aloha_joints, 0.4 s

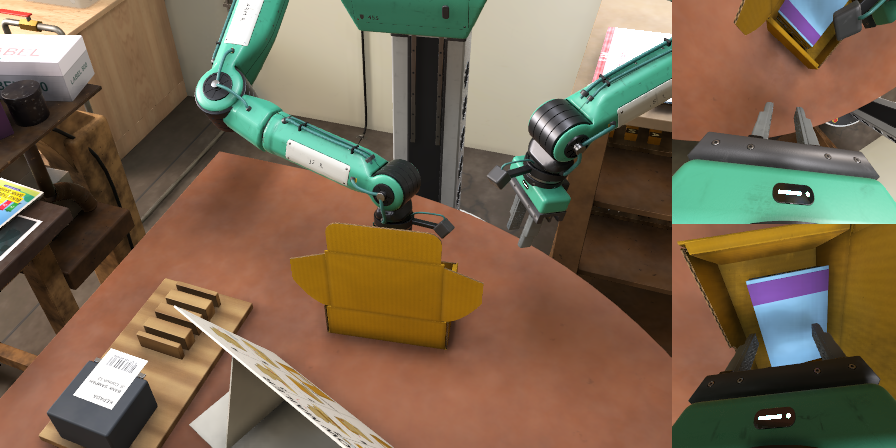R joints 60 8 -88 81 49 -79 -18, 577 67 63, 20 2 -98, 98 7 20, 79. L joints 91 58 -109 110 90 -64 -7, 537 277 205, 2 -17 -99, -85 -52 7, 32. Torso joints 704. Base. Camera 1429 283 1011, -70 -26 -67, -29 96 -7
[1.596, 1.008, -1.907, 1.915, 1.569, -1.125, -0.127, 0.29, 1.041, 0.139, -1.536, 1.409, 0.863, -1.378, -0.319, 0.72, 0.704, 0.000, 0.000, 0.000]

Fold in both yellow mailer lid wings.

[1.612, 0.822, -1.863, 1.727, 1.654, -1.167, -0.458, 0.29, 1.096, 0.168, -1.494, 1.480, 1.000, -1.474, -0.328, 0.72, 0.706, 0.000, 0.000, 0.000]
